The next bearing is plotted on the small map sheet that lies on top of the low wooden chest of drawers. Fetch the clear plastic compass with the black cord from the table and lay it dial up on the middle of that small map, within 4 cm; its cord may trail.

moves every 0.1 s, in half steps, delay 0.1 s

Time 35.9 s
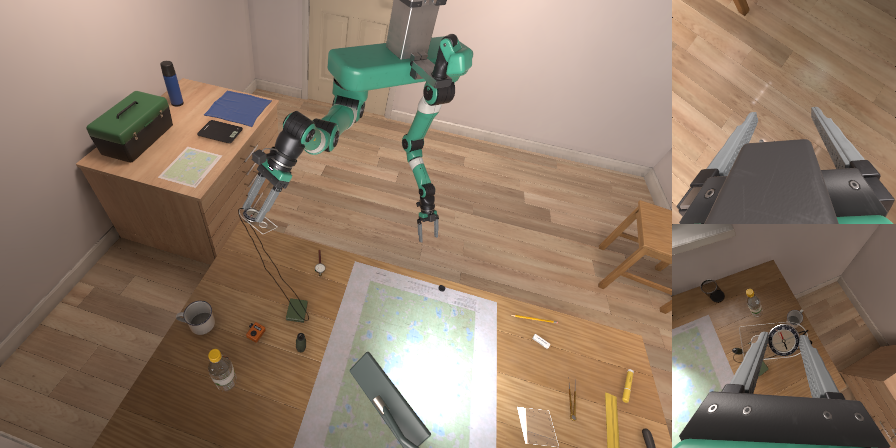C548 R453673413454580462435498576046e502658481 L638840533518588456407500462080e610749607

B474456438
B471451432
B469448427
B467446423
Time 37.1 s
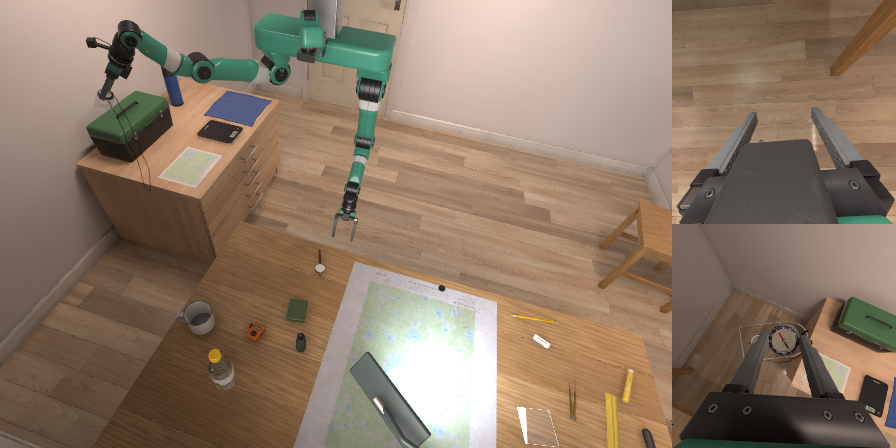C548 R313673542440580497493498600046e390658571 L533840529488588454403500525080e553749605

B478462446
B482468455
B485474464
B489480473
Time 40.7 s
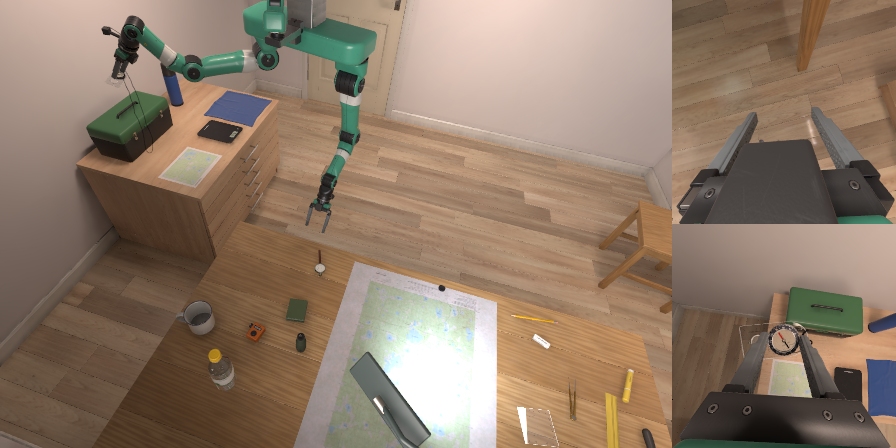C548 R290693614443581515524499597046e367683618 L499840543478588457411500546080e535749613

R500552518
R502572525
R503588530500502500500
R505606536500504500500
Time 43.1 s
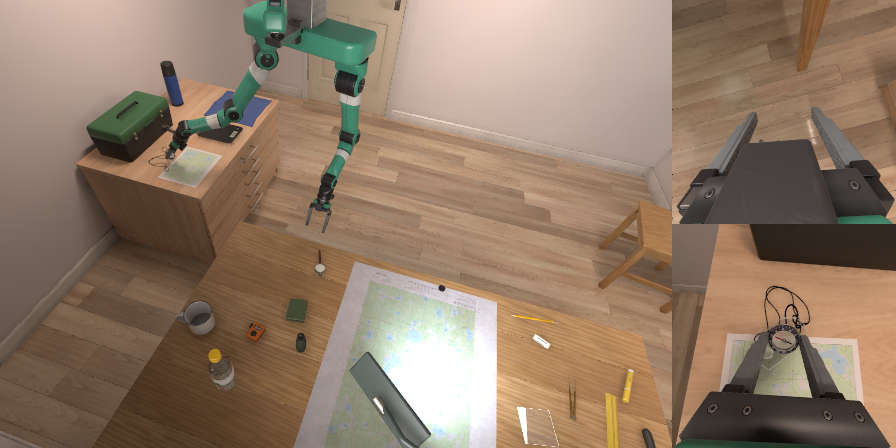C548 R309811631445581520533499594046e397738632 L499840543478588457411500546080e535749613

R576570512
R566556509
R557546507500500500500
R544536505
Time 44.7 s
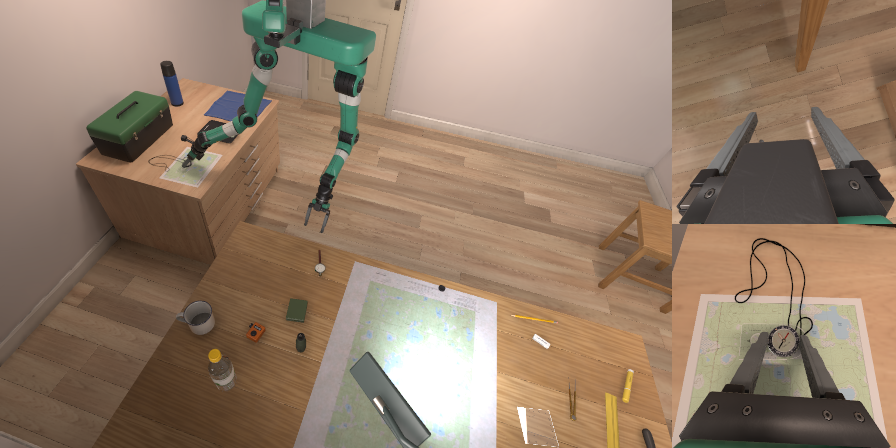C548 R325823633442579520533501595046e414747635 L498840543478588457411500546080e535749613

hold
hold
hold
hold
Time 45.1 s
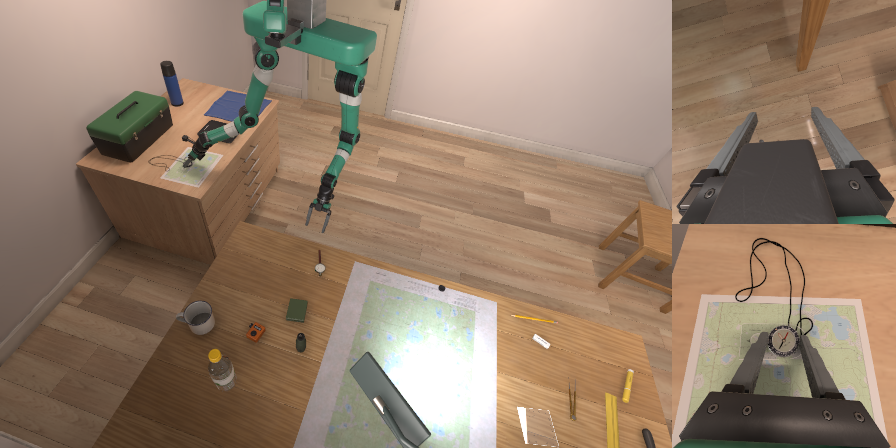C548 R325823633441578520532501595046e414747636 L499840543478588457411500546080e535749613

hold
hold
R503504499499500497512
hold
hold
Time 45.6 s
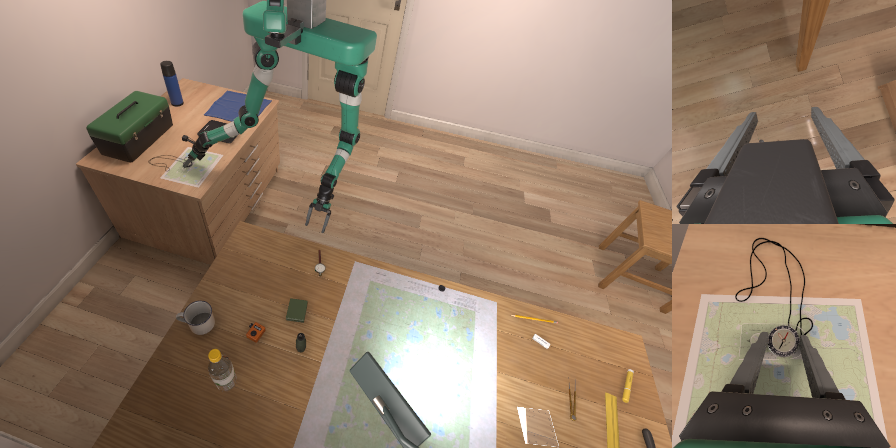C548 R325823633441579519532501595046e414747636 L499840543478588457411500546080e535749613

hold
hold
hold
R499490502
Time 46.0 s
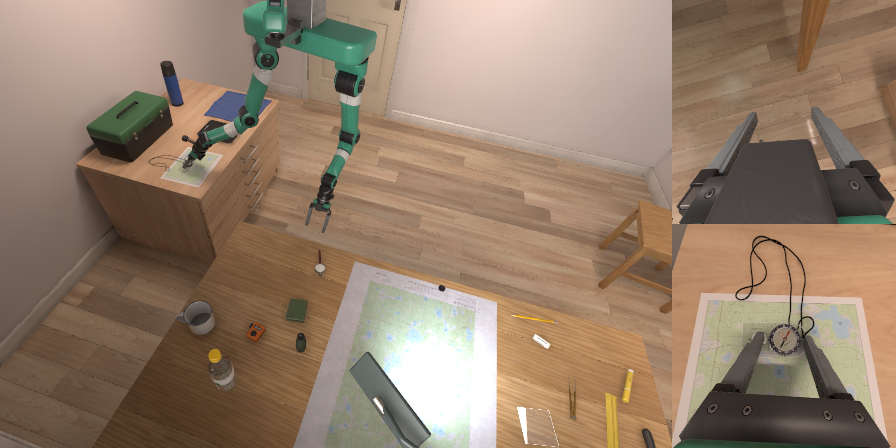C548 R326823633442579519532501595058e414747636 L499840543478588457411500546080e535749613

R502476501
R503452499
R505432498500500500522
R511412494
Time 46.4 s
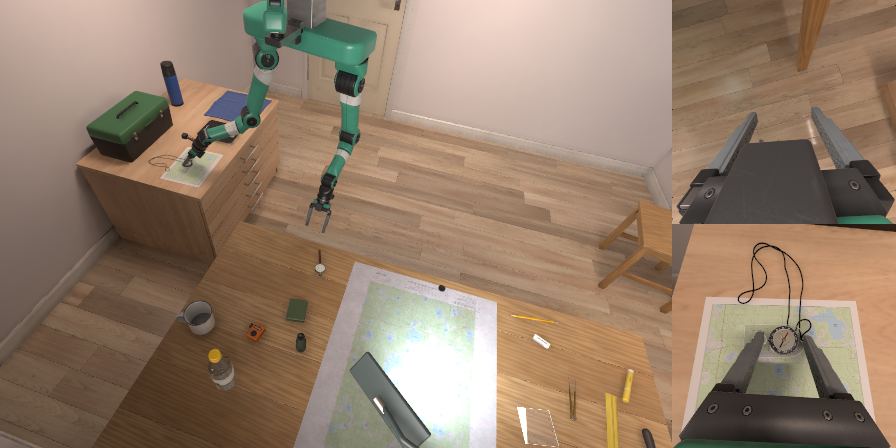C548 R326818633442579519532501595058e416748636 L499840543478588457411500546080e535749613

R519398493
R524388491
R527388490
R524406491
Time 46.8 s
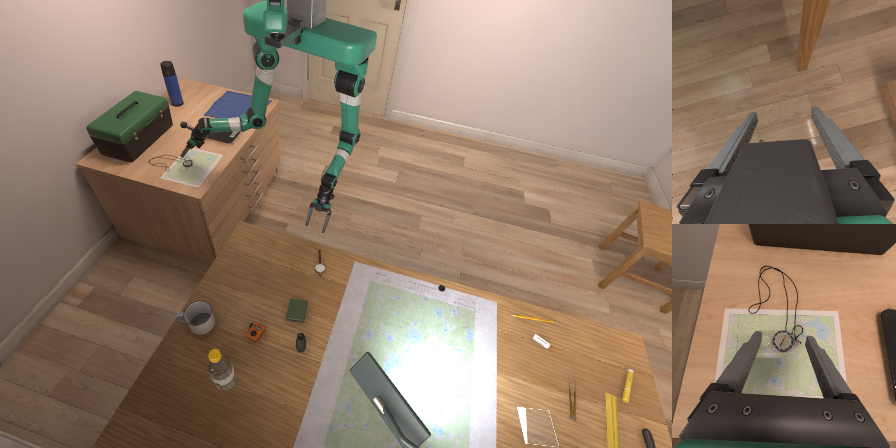C548 R330801631442579519532501595072e422749638 L499840543478588457411500546080e535749613

R520428494
R512456497
hold
R501494498
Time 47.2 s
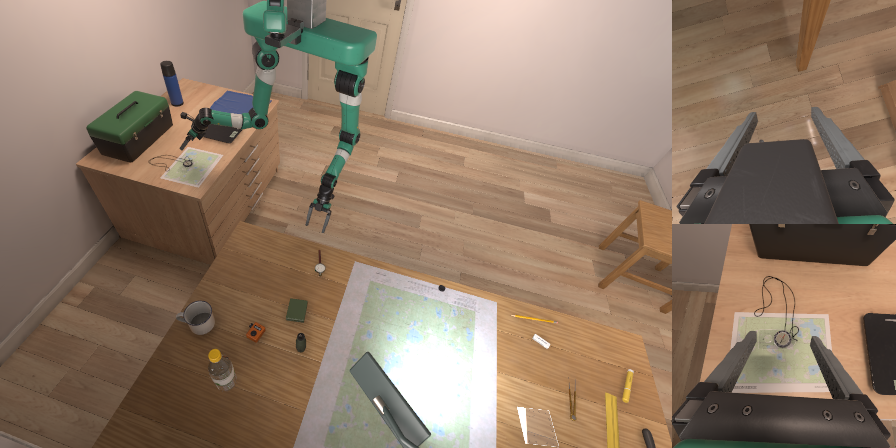C548 R333789630442579519532501595080e425750638 L499840543478588457411500546080e535749613

hold
hold
hold
hold
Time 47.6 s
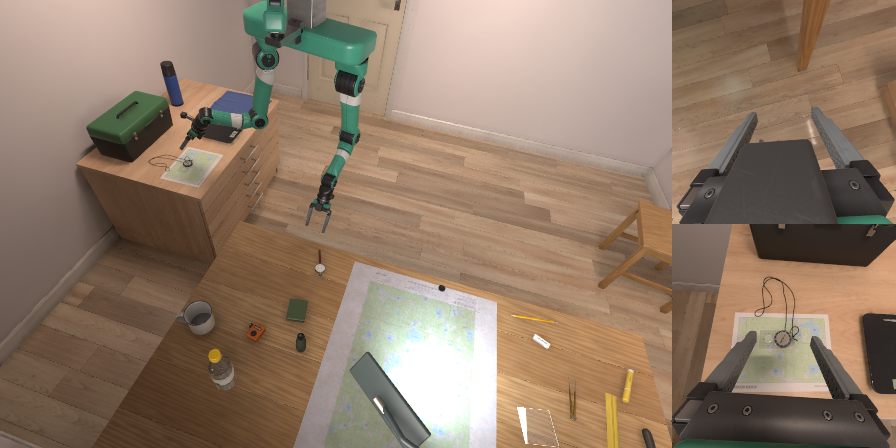C548 R333789630442579519532501595080e425750638 L499840543478588457411500546080e535749613

hold
hold
hold
hold
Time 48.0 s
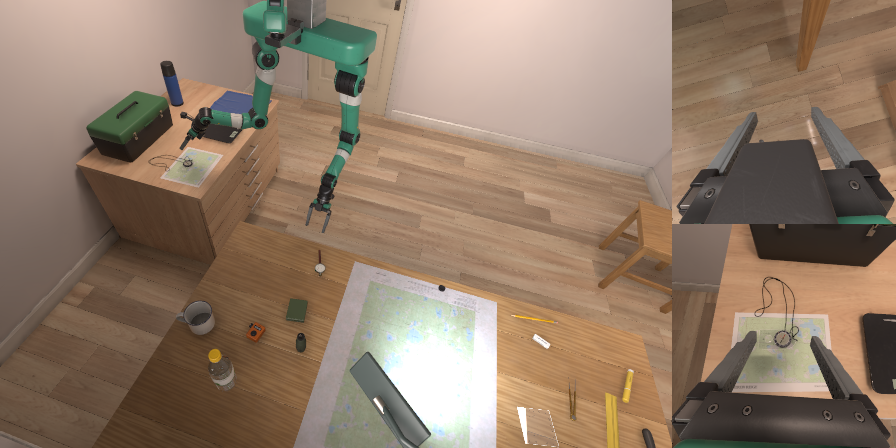C548 R333789630442579519532501595080e425750638 L499840543478588457411500546080e535749613

hold
hold
hold
hold
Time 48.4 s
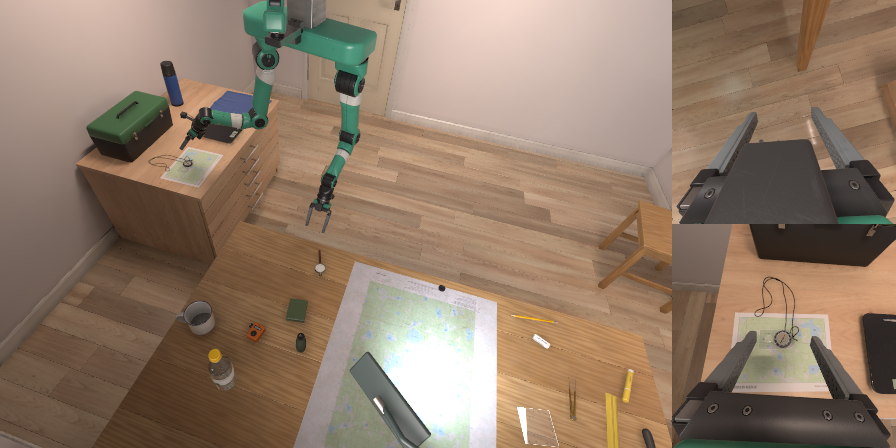C548 R333789630442579519532501595080e425750638 L499840543478588457411500546080e535749613

done
